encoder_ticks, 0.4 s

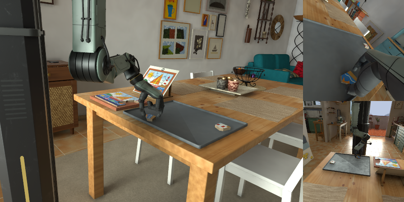R joints -58 -11 102 -37 -89 86, 349 218 32, 0 0 -100, 89 -47 0, 31, tips 19 21 148, 19 91 150, 8 52 89, -13 48 79. Torso joints 739. Base. Camera -23 -691 371, 36 89 -27, 93 -36 5
1386,1928,3208,1632,1036,3023,31,19,21,148,19,91,150,8,52,89,-13,48,79,739,0,0,2048

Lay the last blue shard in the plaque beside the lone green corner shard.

1387,1929,3193,1632,1048,3031,29,19,23,148,19,90,150,7,52,90,-13,48,80,739,0,0,2048
